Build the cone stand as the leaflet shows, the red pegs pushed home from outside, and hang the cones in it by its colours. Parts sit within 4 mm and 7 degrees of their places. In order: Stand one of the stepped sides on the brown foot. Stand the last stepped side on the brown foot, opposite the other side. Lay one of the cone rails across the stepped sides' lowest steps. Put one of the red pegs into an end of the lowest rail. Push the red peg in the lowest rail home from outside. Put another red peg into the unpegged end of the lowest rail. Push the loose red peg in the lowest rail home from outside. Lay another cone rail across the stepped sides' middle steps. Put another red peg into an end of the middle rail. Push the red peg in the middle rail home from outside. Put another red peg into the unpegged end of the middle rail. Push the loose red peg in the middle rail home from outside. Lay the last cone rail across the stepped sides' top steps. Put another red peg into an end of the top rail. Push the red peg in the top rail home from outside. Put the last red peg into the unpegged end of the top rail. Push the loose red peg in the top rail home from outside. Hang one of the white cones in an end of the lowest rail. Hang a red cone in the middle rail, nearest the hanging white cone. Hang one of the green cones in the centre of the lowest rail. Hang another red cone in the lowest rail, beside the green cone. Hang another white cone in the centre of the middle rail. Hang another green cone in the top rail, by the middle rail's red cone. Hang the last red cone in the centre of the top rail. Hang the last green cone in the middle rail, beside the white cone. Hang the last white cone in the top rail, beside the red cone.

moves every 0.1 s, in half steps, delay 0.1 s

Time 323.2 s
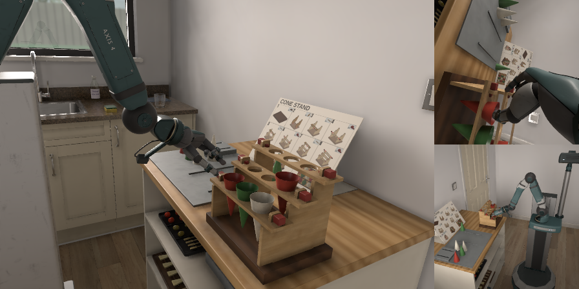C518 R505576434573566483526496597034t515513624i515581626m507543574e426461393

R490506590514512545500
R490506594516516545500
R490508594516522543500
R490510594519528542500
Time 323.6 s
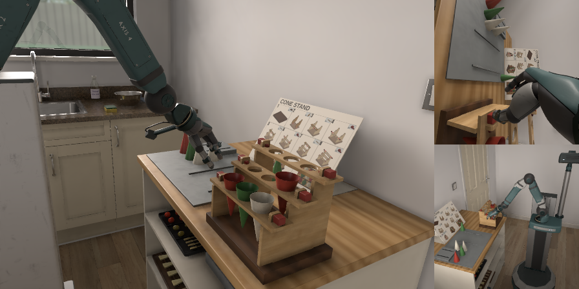C518 R502578452548587486535497594034t515513624i515581626m507543574e426463397

R490512594521534542500
R488514592525538541500
R489518590528544538500
R489522588531546534500
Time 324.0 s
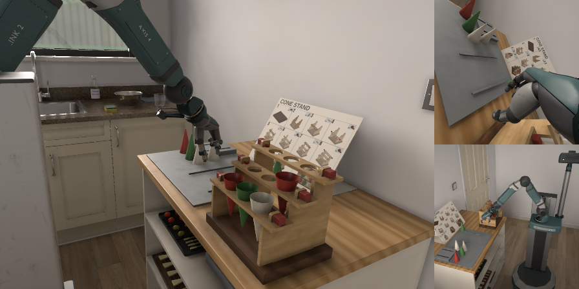C518 R500581469520598490554498584034t515513624i515581626m507543574e431468406

R488526585533546533500
R486532583536546529500
R487536581537544525500
R487538581540540522500
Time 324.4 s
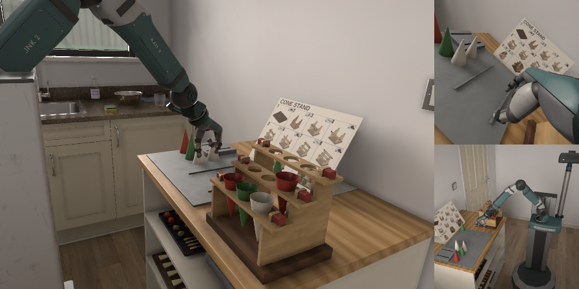C518 R497586488494599510579498561034t515513624i515581626m507543574e435476416

R485542579540536520500
R485544579543532517500
R485544579544528515500
R483544578544522513500
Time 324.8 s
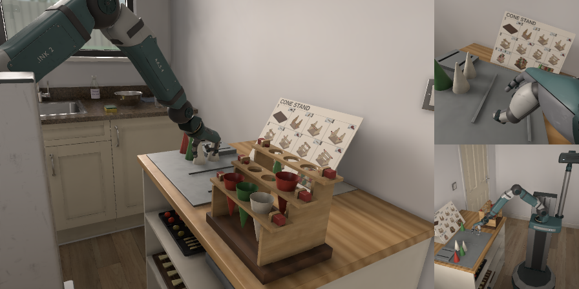C518 R493595508485589544594499534034t515513624i515581626m507543574e437485426

R485544579543518510500
R486544577543514510500
R487540569539512509500
R490530551530506505500
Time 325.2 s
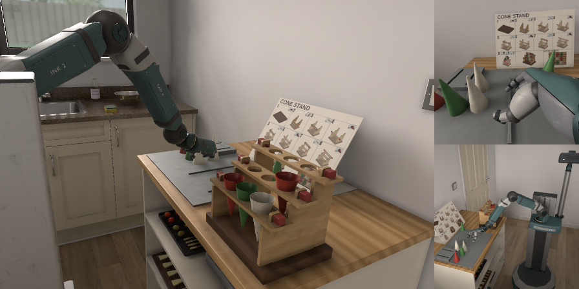C518 R490604526486570570598500520034t515513624i515581626m507543574e439500436

R494518532520504503500
R497508514
hold
hold
